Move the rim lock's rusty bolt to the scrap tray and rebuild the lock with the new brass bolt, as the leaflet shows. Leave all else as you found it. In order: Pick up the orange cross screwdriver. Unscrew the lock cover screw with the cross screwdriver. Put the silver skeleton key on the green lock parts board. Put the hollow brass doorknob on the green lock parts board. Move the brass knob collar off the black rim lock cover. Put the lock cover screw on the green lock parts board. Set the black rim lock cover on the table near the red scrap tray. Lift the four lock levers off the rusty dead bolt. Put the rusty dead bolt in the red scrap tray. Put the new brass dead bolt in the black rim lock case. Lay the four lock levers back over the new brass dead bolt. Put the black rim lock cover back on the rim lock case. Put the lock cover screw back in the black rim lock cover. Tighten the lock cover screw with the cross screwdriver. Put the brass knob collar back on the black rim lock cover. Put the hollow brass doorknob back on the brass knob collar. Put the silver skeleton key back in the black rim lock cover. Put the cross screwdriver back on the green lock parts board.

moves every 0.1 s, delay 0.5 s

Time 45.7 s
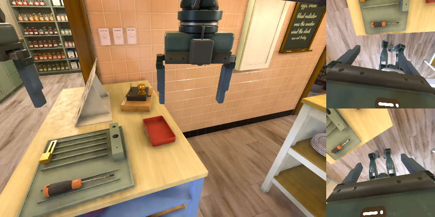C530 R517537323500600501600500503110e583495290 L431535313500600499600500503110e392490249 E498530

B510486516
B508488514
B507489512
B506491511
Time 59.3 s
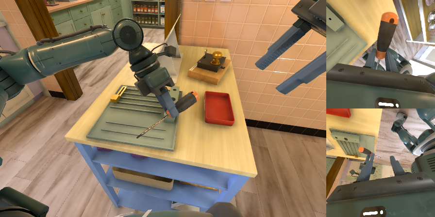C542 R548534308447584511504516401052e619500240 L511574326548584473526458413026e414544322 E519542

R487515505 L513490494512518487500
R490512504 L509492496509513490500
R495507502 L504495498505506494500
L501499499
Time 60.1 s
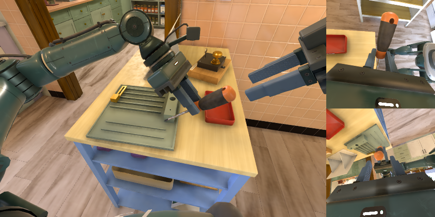C542 R541541310437571532455500411052e622501234 L524563319563571467455499411026e419547324 E519542

hold
R496505502500501500500
R491510504
R487514506500501500500e492492512
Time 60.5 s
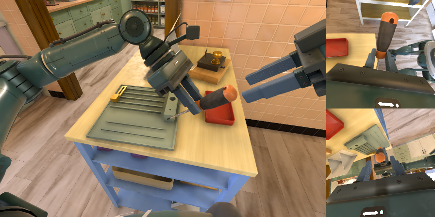C542 R541541310437571532455500411052e622501234 L524563319563571468454500411026e419548324 E519542

R485516507e491492514
R485517507e491495516
R485519508e491498518
R485518508e490498518
R485517508e489498517
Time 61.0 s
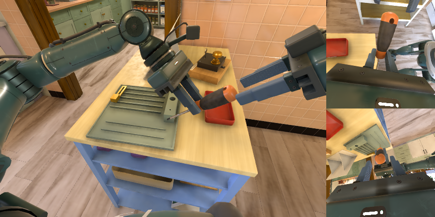C542 R538545312437571533454500411052e620499237 L524563319563571468454500411026e419548324 E519542

R488514507e490498515
R491510505501500499500e493499511
R495505502
hold
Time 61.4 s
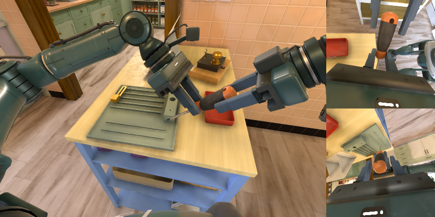C542 R531553316437571533454500411052e616498245 L524563319563571468454500411026e419548324 E519542

hold
R500500500500500500460
R500500500500500500460
R500500500500500500460
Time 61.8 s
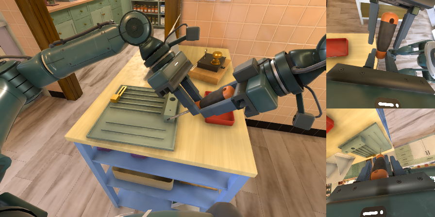C542 R527557318438571533454501411052e613498250 L524563319563571468454500411026e419548324 E519542

R501500500500500500460
hold
hold
hold
hold
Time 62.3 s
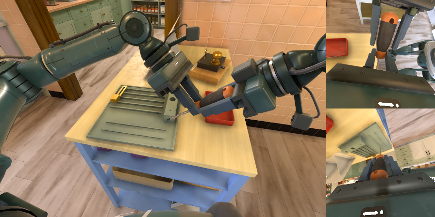C542 R527557318438571534454501411035e613498250 L524563319563571467454500411026e419548324 E519542

L500500501500500500519
hold
hold
hold
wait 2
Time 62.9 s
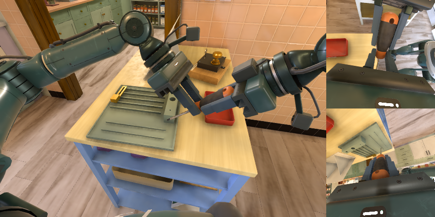C542 R527557318438571534453501411033e613498250 L524563319563571467454500411029e419548324 E519542

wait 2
L494493502
L487486505
L482480508
R500499499499501500500 L479480509501500502500
R504498494496507499500 L475499510507501513500
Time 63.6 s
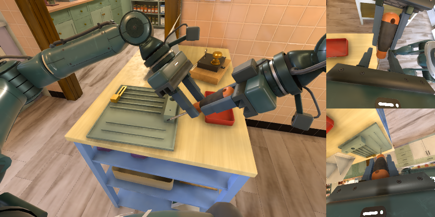C542 R527557318438571533454501411033e613498250 L524563319563571467454500411045e419548324 E519542

R509496487493514498500 L470521511513502524500
R514493479489521496500 L464534513516502529500
R517491474485525495500e483466467 L460537514517503530500e501487500
R518490471484528495500e489477468 L461534514515503527500
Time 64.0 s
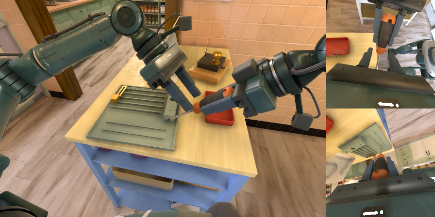C542 R527557318438571533453501411033e613497250 L518557322563571468454500411045e415545323 E519542

R519491470484529495500e495486473 L468528512513502523500
R519491470484528495500e499493478 L477520509510501517500
R518490470483528495500e502498484 L486512505506501511500
R518490469483528495500e504502489 L493506503503500506500
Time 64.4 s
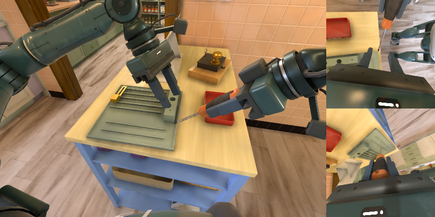C542 R531555311449578537434492426033e607484238 L504566327533593482451500413045e416539323 E519542

R518490468483528495500e507504493
R518490468483528494500e508506497
R517490469484528494500e508508500
R516490470484527495500e510510503
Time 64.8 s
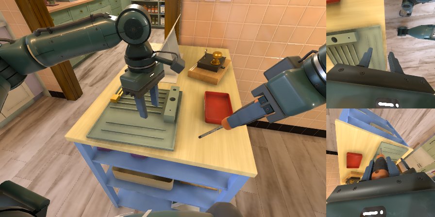C542 R539551298471589534408485463033e606480228 L491577332503600498448500414045e417537324 E519542

R514490472485524496500e511511505
R511492478489518497500e509510506
R507495485492512498500e507508505
R503497492495507499500e504505504
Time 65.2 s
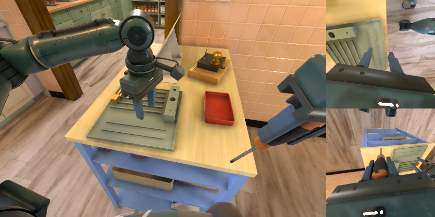C542 R547547284490598519401489509033e609483225 L490578332499600500448500414045e417537324 E519542

R501499498
R500500500500500500500
hold
hold
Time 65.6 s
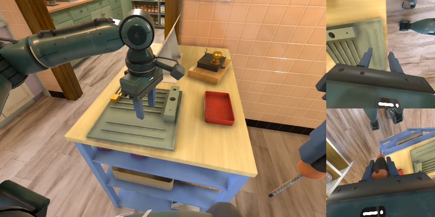C542 R553543273499600503409498541033e613487227 L490578332500600500448500414045e417537324 E519542

B500498500
B501495500
B502492501
B503488501
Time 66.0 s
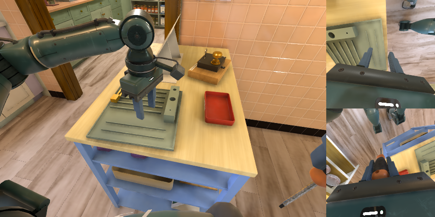C542 R553543272500600500410500545033e613487227 L490578332500600500448500414045e417537324 E519542

B503485501
B503482502
L500500499 B504479502
B505476502
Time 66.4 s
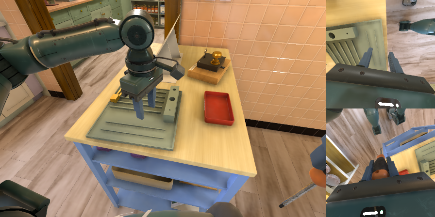C542 R553543272500600500410500544033e614487227 L490578332500600500448500414045e418537324 E520542

B506474502
B506471503
B506469503
B507467503
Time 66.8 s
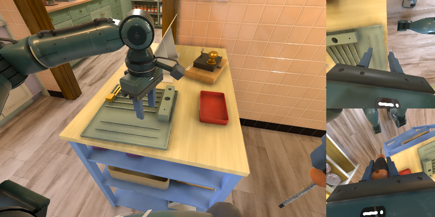C542 R553543272500600500410500544033e615487227 L490578332500600500448500414045e418537324 E519542

B507465503
B507464503
B508463503
B508462503
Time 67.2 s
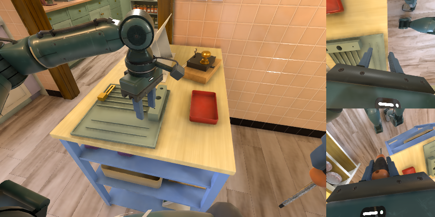C542 R553543272500600500410500544033e615487227 L490578332500600500448500414045e419537323 E519542

B508461504
B508461504
B508462503
B508462503
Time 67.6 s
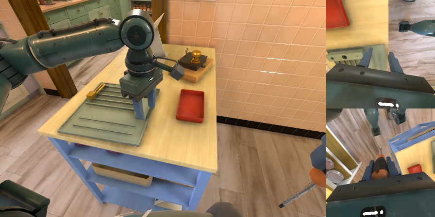C542 R553543272500600500410500544033e615487227 L490578332500600500448500414045e419537324 E519542

B508463503
B507463504
B507465503
B507467503
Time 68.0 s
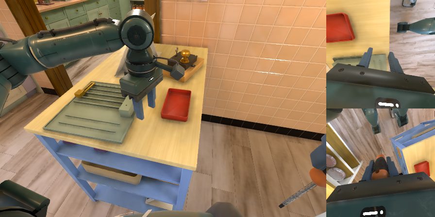C542 R553543272500600500410500544033e616487227 L490578332500600500448500414045e419537324 E519542

B507469503
B506470503
B505472502
B505475502
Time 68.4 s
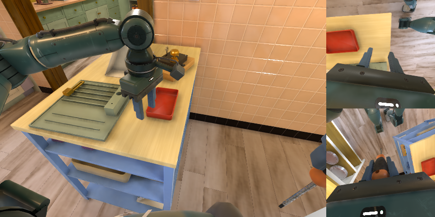C542 R553543272500600500410500544033e615487227 L490578332500600500448500414045e419537323 E519542

B505478502
B504480502
B503483501
B503487501
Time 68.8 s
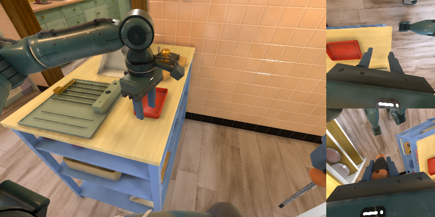C542 R553543272500600500410500544033e615487227 L490578332500600500448500414045e418537323 E519542

B502491501
B501494501
hold
B501498501
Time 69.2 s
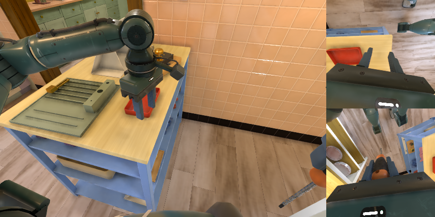C542 R553543272500600500410500544033e614487227 L490578332500600500448500414045e418537324 E519542

B503497503
B505495506
B508493509
B511490513
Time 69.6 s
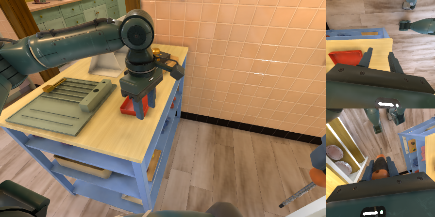C542 R553543272500600500410500544033e613487227 L490578332500600500448500414045e417537324 E519542

B513488515
B515485518
B517483521
B520481524
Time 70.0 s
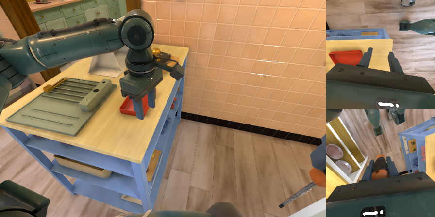C542 R553543272500600500410500544033e614487228 L490578332500600500448500414045e417537324 E519542

B522480526
B525478529
B526476531
B528474534
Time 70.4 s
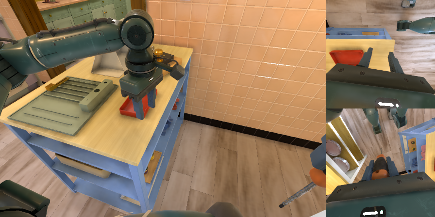C542 R553543272500600500410500544033e615487229 L490578332500600500448500414045e417537324 E519542

B530472536
B533470538
B534470539
B536468542
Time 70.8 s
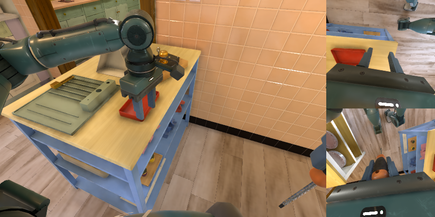C542 R553543272500600500410500544033e615487230 L490578332500600500448500414045e418537324 E519542

B536467543
B538466545
B539465546
B540464547
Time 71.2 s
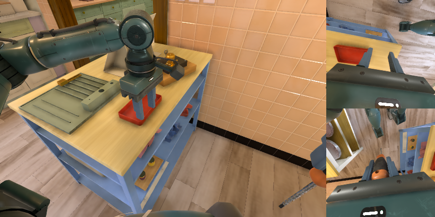C542 R553543272500600500410500544033e616487231 L490578332500600500448500414045e418537324 E519542

B541463548
B543462549
B543462549
B543462550
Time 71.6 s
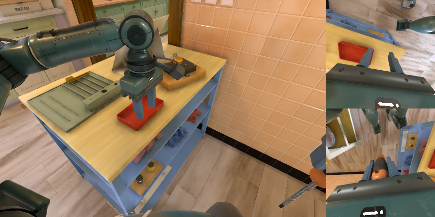C542 R553543272500600500410500544033e616487231 L490578332500600500448500414045e418537324 E519542

B543462550
B543462550
B542462549
B542463549
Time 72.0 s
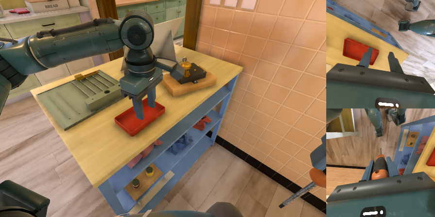C542 R553543272500600500410500544033e616487231 L490578332500600500448500414045e418537324 E519542

B542463550
B541464548
B540464546
B539464546
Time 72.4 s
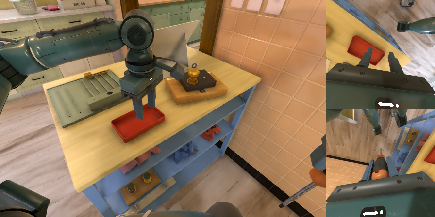C542 R553543272500600500410500544033e616487231 L490578332500600500448500414045e418537323 E519542

B538466545
B538466544
B536468541
B534469540
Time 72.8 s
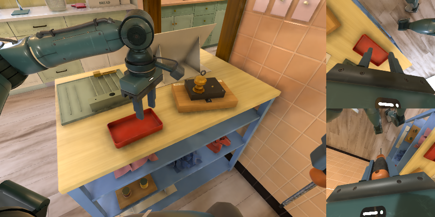C542 R553543272500600500410500544033e616487231 L490578332500600500448500414045e418537324 E519542

B532471538
B531472537
B529474534
B527475532
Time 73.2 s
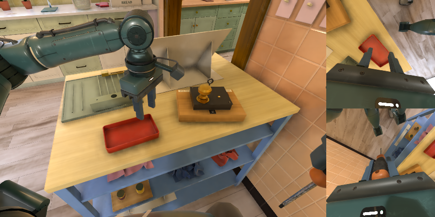C542 R553543272500600500410500544033e616487230 L490578332500600500448500414045e418537324 E519542

B525477529
B523479527
B520481524
B518483521
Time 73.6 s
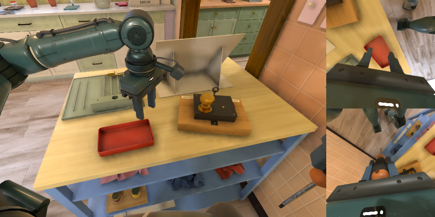C542 R553543272500600500410500544033e615487230 L490578332500600500448500414045e417537324 E519542

B516485519
B513487517
B511490513
B509492510
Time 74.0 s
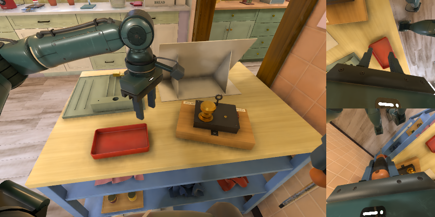C542 R553543272500600500410500544033e614487229 L490578332500600500448500414045e417537324 E519542

B506494507
B503496505
hold
hold
